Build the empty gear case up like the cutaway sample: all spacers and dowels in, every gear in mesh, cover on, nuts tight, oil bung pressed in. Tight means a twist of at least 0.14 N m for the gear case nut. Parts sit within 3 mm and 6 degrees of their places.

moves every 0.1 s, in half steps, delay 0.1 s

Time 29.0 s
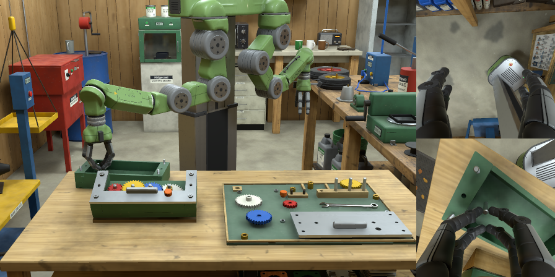C518 R407640612499600500588501548009t519488646i518513646m482507645r482492644e470591655 L615636798500600500494500400126t518574647i518426647m482426647r482574647e566599744

R504474499t500495500i500505500m500507501r500493501
R511454493m500508502r500493502e499486494 Le500498500
R536448478m500507502r500494502e510482490
R561450460t500498500m500505501r500496501e522482489
R577456448
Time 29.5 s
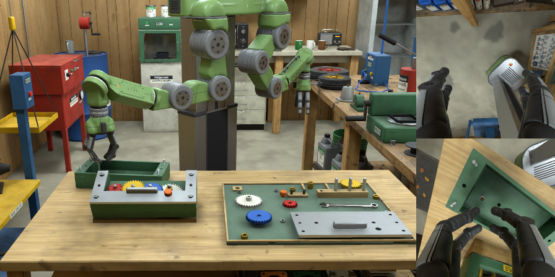C518 R412630608499600500588501548019t519483646i518518646m482516646r482485646e471588655 L614636798500600500495500400126t518574647i518426647m482426647r482574647e566598744

R582462443502502498500r500498500
R581464441
R581466439
R581470441
R584472443
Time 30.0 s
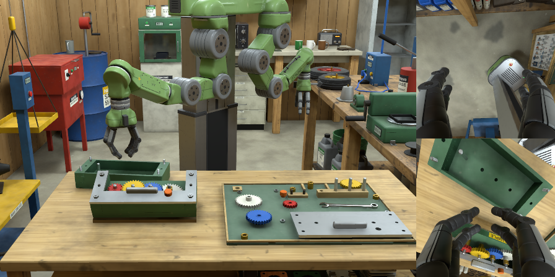C518 R434620592499600500588500547020t519482646i518518646m482518646r482482646e479583650 L615636798500600500494500400126t518574647i518426647m482426647r482574647e566598744

R585480442
R585488442
R588494444
R591496449
R594496454498502498500
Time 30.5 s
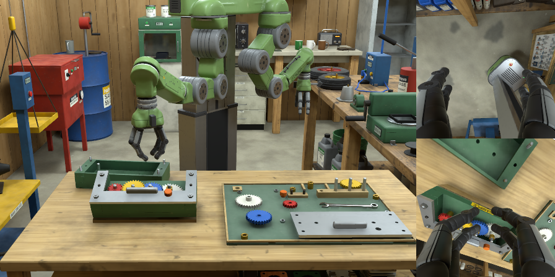C518 R460616574499600501588500547020t519482646i518518646m482518646r482482646e487580641 L615636798500600500494500400126t518574647i518426647m482426647r482574647e566598744

R596496462
R598496470
R602496477
R604498487
R605500493
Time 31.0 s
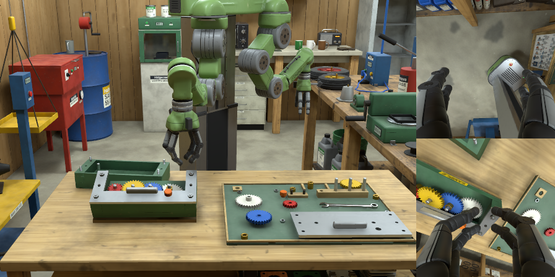C518 R488616566499600500588500547020t519482646i518518646m482518646r482482646e496581637 L615636798500600500494500400126t518574647i518426647m482426647r482574647e566598744

R604500499500502500500
R604500506
R603504512500500498500
R603506514
R602506516
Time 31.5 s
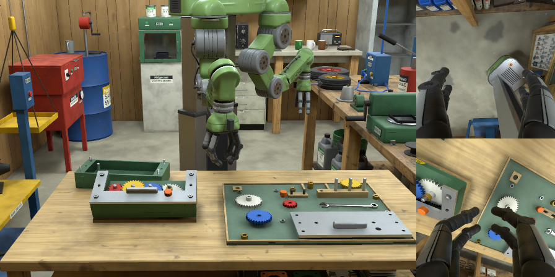C518 R514617567499600500589501546020t519482646i518518646m482518646r482482646e505582638 L615636798500600500494500400126t518574647i518426647m482426647r482574647e566598744

R602506516e535502502
R602508518500502498500e535498502
R603510520e538498504
R601510521e537494502
R600510519
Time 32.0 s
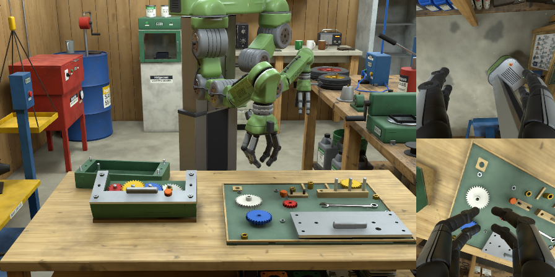C518 R543620571499600500589501545020t519482646i518518646m482518646r482482646e515582638 L615636798500600500494500400126t518574647i518426647m482426647r482574647e566598744

R600512519
R600512519
R602512518
R600512517500502498500
R600514515
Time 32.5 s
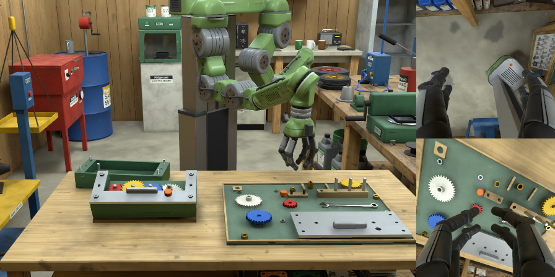C518 R574624576499600501590501544020t519482646i518518646m482518646r482482646e531583635 L615636798500600500494500400126t518574647i518426647m482426647r482574647e566598744

R601514512
R601514510
R596514509
R578512509
R557508506497502497500
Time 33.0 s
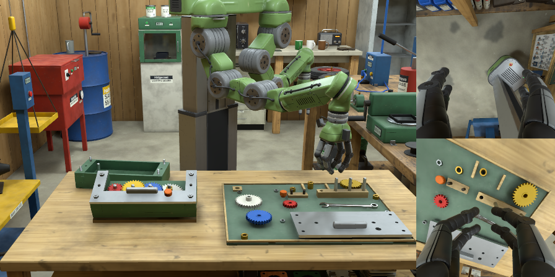C518 R601628579498600501590501544020t519482646i518518646m482518646r482482646e548582631 L615636798500600500494500400126t518574647i518426647m482426647r482574647e566598744

R529504502
hold
hold
hold
hold
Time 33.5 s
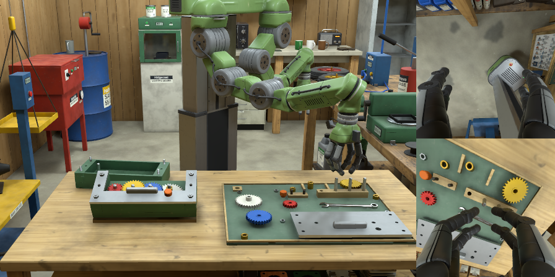C518 R605629579500600500590500543020t519482646i518518646m482518646r482482646e550581631 L615636798500600500494500400126t518574647i518426647m482426647r482574647e566598744

hold
R496498499
hold
hold
R496500501
hold
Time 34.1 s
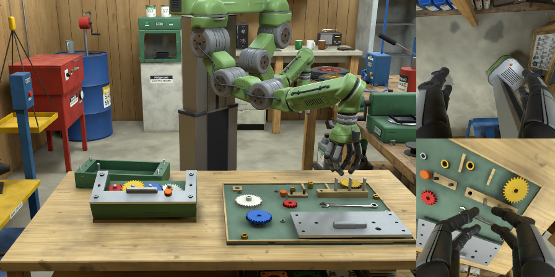C518 R604629578500600500590500543020t519482646i518518646m482518646r482482646e550582631 L615636798500600500494500400126t518574647i518426647m482426647r482574647e566598744

hold
R498516500
R497534503
R497538503
R496530501t500502500i500498500m500498500r500502500
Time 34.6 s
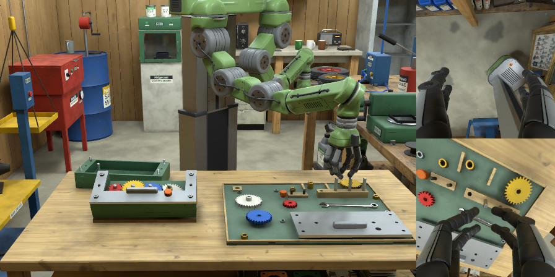C518 R604634579500600500590500543020t519482646i518518646m482518646r482482646e549585631 L615636798500600500494500400126t518574647i518426647m482426647r482574647e566598744

R498522500t500504500i500496500m500496500r500504500
R498516500t500504500
R498508502t500504500i500496500m500496500r500504500
Rt500504500i500496500m500496500r500504500
Rt500504500i500496500m500496500r500504500
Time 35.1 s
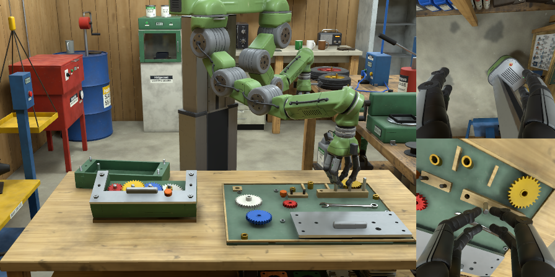C518 R604639579500600500590500543011t519487646i518514646m482513646r482487646e549586631 L615636798500600500494500400126t518574647i518426647m482426647r482574647e566598744

Rt500503499i500495498m500495498r500505498
Rt500508496i500488495m500489495r500511495
R498496500t500512494i500481491m500483492r500516492
R498488500
R498480500t500512495m500487494r500513494
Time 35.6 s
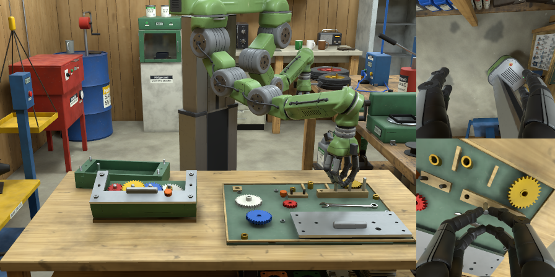C518 R604639579500600500590500543005t519490646i518511646m482506644r482494644e549586631 L615636798500600500494500400126t518574647i518426647m482426647r482574647e566598744

R498476500
R498474502i500482492
R498472502
R498470500
R496480501
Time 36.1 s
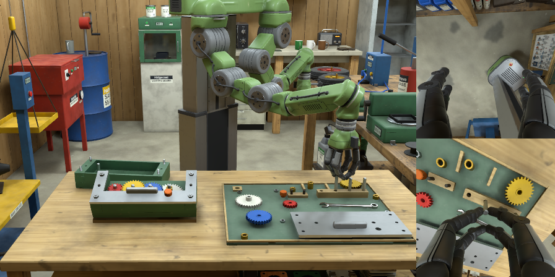C518 R604633579500600500590500543004t519490646i518510646m482505644r482494644e549584631 L615636798500600500494500400126t518574647i518426647m482426647r482574647e566598744

hold
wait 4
R498498502
hold
R498498502
hold
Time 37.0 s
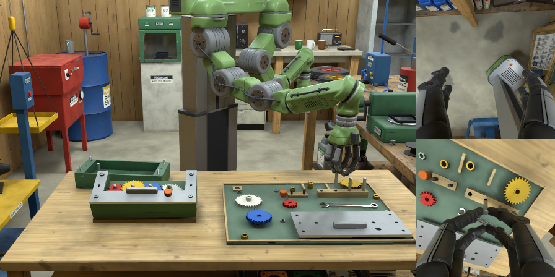C518 R604631579500600500590500543004t519490646i518510646m482505644r482494644e549583631 L615636798500600500494500400126t518574647i518426647m482426647r482574647e566598744

hold
R471488490
R442480480
R420474473
R405472468
R398470465
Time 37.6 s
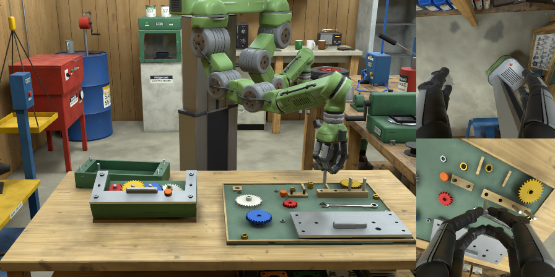C518 R591626574500600499590500543004t519490646i518510646m482505644r482494644e543584631 L615636798500600500494500400126t518574647i518426647m482426647r482574647e566598744

R397470468
R397470470502500502500
R395472472
R396472474
R394472476
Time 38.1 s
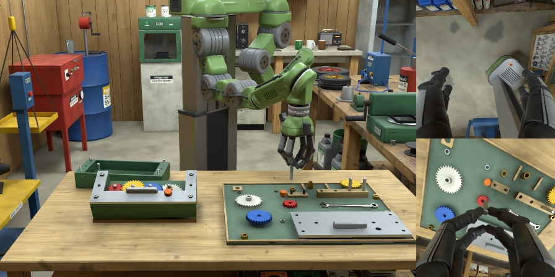C518 R563619565501600500590499543004t519490646i518510646m482505644r482494644e529581629 L615636798500600500495500400126t518574647i518426647m482426647r482574647e566598744

R393472479
R394472483
R392474485
R393474487
R391474489
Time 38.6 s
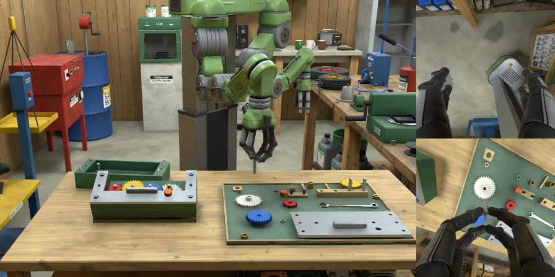C518 R531611560501600500590499543004t519490646i518510646m482505644r482494644e513574630 L615636798500600500494500400126t518574647i518426647m482426647r482574647e566598744

R392476491
R392476495
R393476499e458468505 Le500502500
R392480501e460474505 Le500504500
R392482503e459486501 Le500504500
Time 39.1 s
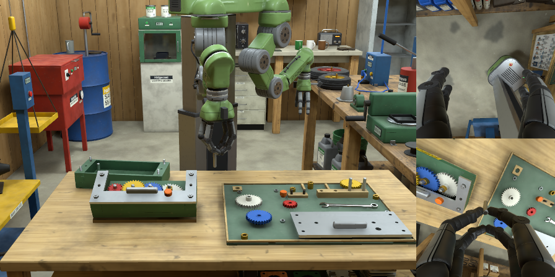C518 R504605558501600500590499543004t519490646i518510646m482505644r482494644e503569631 L615636798500600500495500400126t518574647i518426647m482426647r482574647e566598744

R391490508e459500501
R392496512e460504503
R391500518
R392498522
R396500529
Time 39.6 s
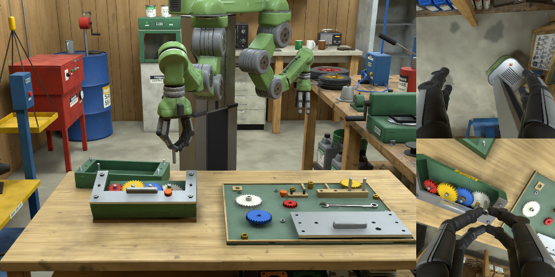C518 R474604561501600500590499543004t519490646i518510646m482505644r482494644e492567632 L615636798500600500494500400126t518574647i518426647m482426647r482574647e566599744

R398500539
R405502554
R414504564e473512535
R423516570e478526540
R430532573 Le498494498
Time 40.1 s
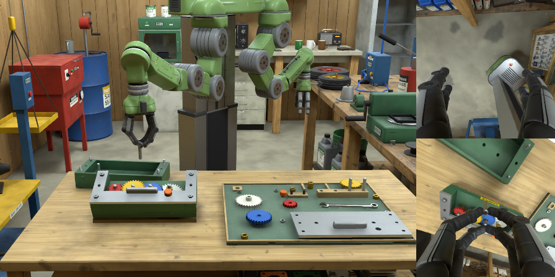C518 R448606575501600500590500543004t519490646i518510646m482505644r482494644e482568638 L615636798500600500495500400126t518574647i518426647m482426647r482574647e566599744

R434544574
R438552573
R443556574
R445556574
R447558575
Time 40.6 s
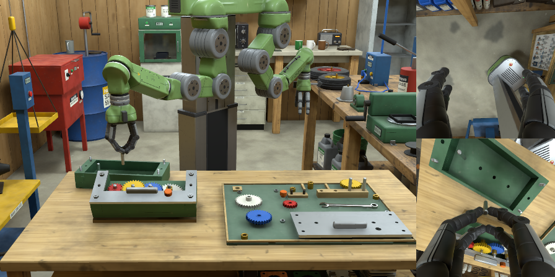C518 R429621597500600500590500543004t519490646i518510646m482505644r482494644e478580652 L615636798500600500494500400126t518574647i518426647m482426647r482574647e566598744

R451554572
R460546560
R471534545
R487518525
Re496516499
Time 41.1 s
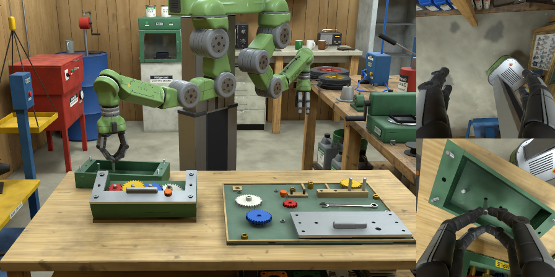C518 R420632611500600500590500543004t519490646i518510646m482505644r482494644e477587658 L615636798500600500494500400126t518574647i518426647m482426647r482574647e566598744

R500498500
hold
R500500500
R500510502
R500518502
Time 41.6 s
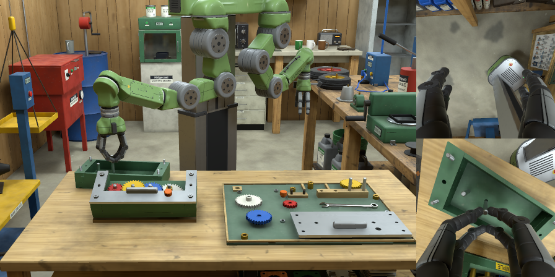C518 R419633611500600500590500543004t519490646i518510646m482505644r482494644e477589658 L615636798500600500494500400126t518574647i518426647m482426647r482574647e566598744

R500518500
R500514500
R502514502
R502518502
R500516500
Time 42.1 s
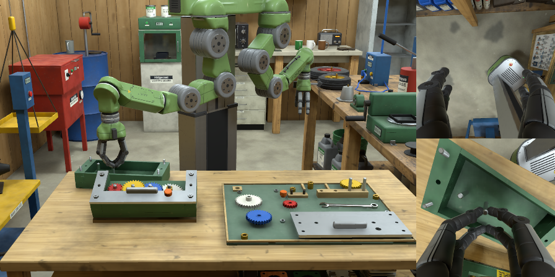C518 R419638611500600501590500543004t519490646i518510646m482505644r482494644e478591658 L615636798500600500494500400126t518574647i518426647m482426647r482574647e566598744

R500512500
hold
hold
hold
R500500502
Rt500510496i500487495m500490496r500510496
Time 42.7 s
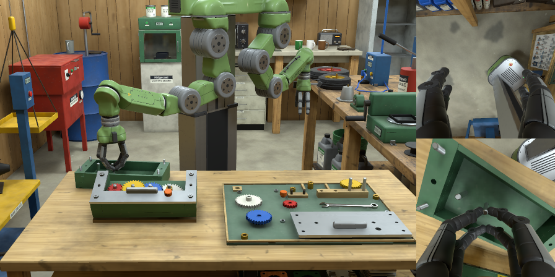C518 R419640611500600500590500543004t519490646i518510646m482505644r482494644e478593658 L615636798500600500494500400126t518574647i518426647m482426647r482574647e566598744

R500498502t500503499i500495499m500497499r500503499
R500496502t500499500i500501500m500501500r500499500
Rt500499500
Rt500498499i500501499m500502499r500498499
R502498500t500498500i500502500m500502500r500498500
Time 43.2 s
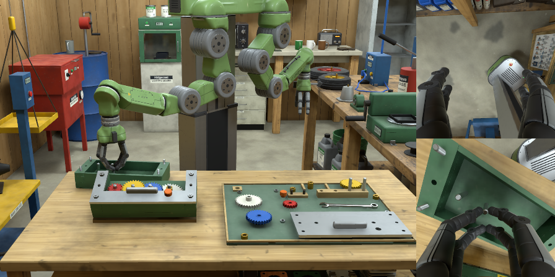C518 R419640611500600500590500543008t519488646i518512646m482507644r482493644e478593658 L615636798500600500494500400126t518574647i518426647m482426647r482574647e566598744

R502494500t500495500i500505500m500506501r500495501
R505472497m500507501r500493501
R512450491m500507502r500493502
R535444472m500505501r500495501
R559446450t500499500i500501500m500504501r500496501
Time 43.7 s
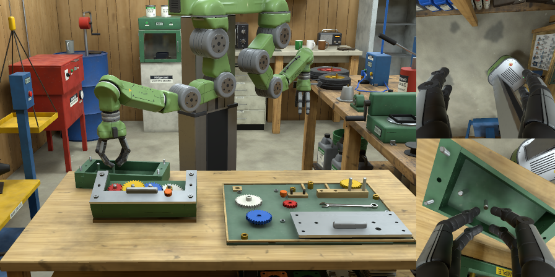C518 R421632609500600500590500543018t519483646i518517646m482515646r482485645e479588657 L615636798500600500494500400126t518574647i518426647m482426647r482574647e566598744

R572450437r500498501e515480476
R577456434e514486472
R577460434e514484470
R579462433
R581472433
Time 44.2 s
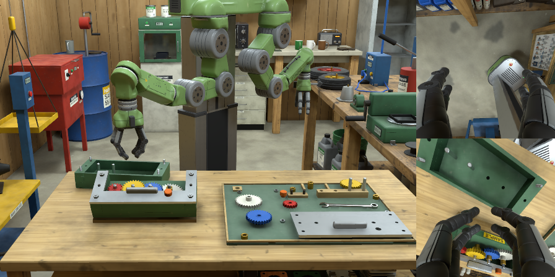C518 R441620591499600501590500543020t519482646i518518646m482518646r482482647e483583650 L615636798500600500494500400126t518574647i518426647m482426647r482574647e566598744

R584482434
R588490435
R593494438
R597496448
R600496459
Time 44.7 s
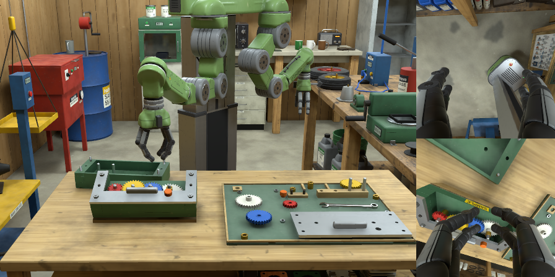C518 R463617575499600501590500543020t519482646i518518646m482518646r482482647e488581641 L615636798500600500494500400126t518574647i518426647m482426647r482574647e566598744

R605496473
R609496482
R611496492
R610498498
R610502504
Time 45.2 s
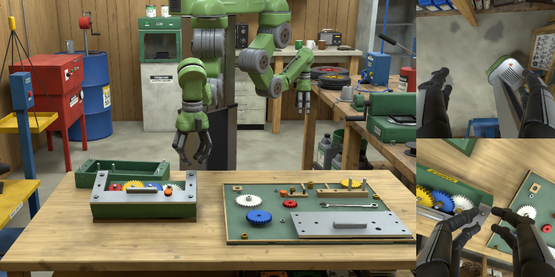C518 R495616567499600501590500543020t519482646i518518646m482518646r482482647e500581638 L615636798500600500494500400126t518574647i518426647m482426647r482574647e566598744

R608504509
R607504513
R608506517
R608506517e538500504
R608506517e537496502
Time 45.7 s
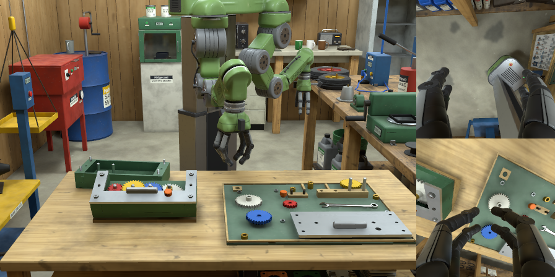C518 R526618569499600501590500543020t519482646i518518646m482518646r482482647e511582639 L615636798500600500494500400126t518574647i518426647m482426647r482574647e566598744

R607508519e539498502
R607510519e541496499
R607510519e542492497
R606508517e546496494
R606510517e549500489
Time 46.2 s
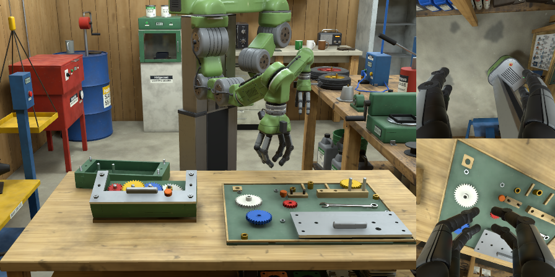C518 R553620573499600501590500543020t519482646i518518646m482518646r482482647e520580638 L615636798500600500494500400126t518574647i518426647m482426647r482574647e566598744

R606510515
R608512515
R607512513
R607514511
R607514511
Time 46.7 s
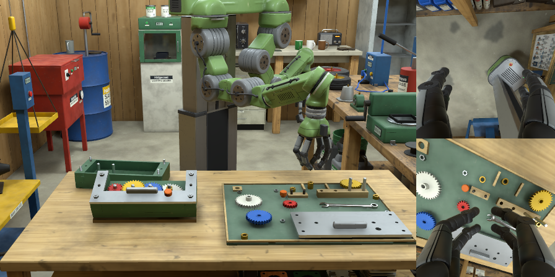C518 R586624577499600501590501543020t519482646i518518646m482518646r482482647e540580633 L615636798500600500494500400126t518574647i518426647m482426647r482574647e566598744

R607514509
R602514506
R583512504
R560508501
R531502499
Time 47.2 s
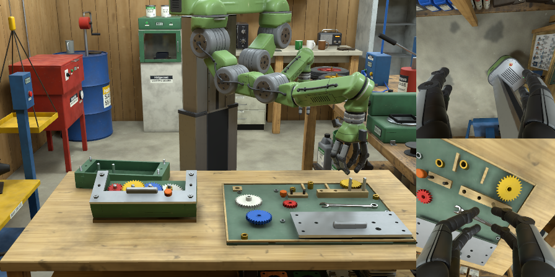C518 R613629579498600501590501543020t519482646i518518646m482518646r482482647e557573629 L615636798500600500494500400126t518574647i518426647m482426647r482574647e566598744

hold
hold
hold
hold
hold
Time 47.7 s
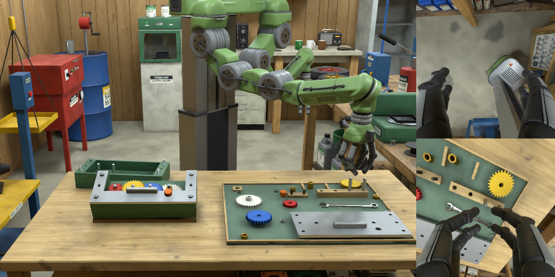C518 R615629579500600501590500543020t519482646i518518646m482518646r482482647e557573629 L615636798500600500494500400126t518574647i518426647m482426647r482574647e566598744

R500500498
hold
hold
R496498501
hold
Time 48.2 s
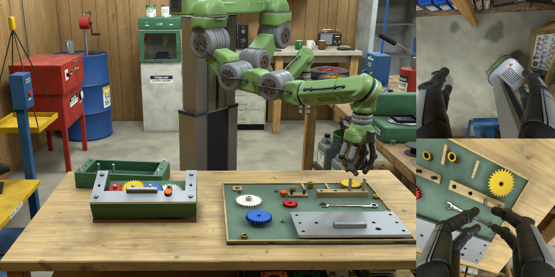C518 R615629578500600501590500543020t519482646i518518646m482518646r482482647e557573628 L615636798500600500494500400126t518574647i518426647m482426647r482574647e566598744

hold
R497516503
R497534503
R497538503
R498530500t500502500i500498500m500498500r500503500
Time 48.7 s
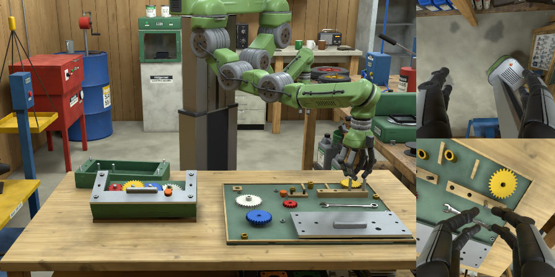C518 R615635579500600501590500543020t519482646i518518646m482518646r482482647e557576629 L615636798500600500494500400126t518574647i518426647m482426647r482574647e566598744

R498524500t500504500i500496500m500496500r500505500
R498516500t500504500i500496500r500505500
R497508503t500504500i500496500m500496500r500505500
Rt500504500i500496500m500496500
Rt500501500i500499500m500499500r500501500
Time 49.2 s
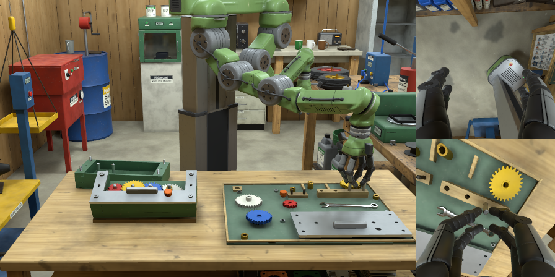C518 R615639579500600501590500543009t519488646i518513646m482513646r482489647e557577629 L615636798500600500494500400126t518574647i518426647m482426647r482574647e566598744

R498498500t500504499i500494498m500494498r500507498
Rt500509496i500487494m500488495r500514494
R498496500t500513494i500481491m500482492r500519491
R498486500m500486493
R498476500t500512495i500482492m500486494
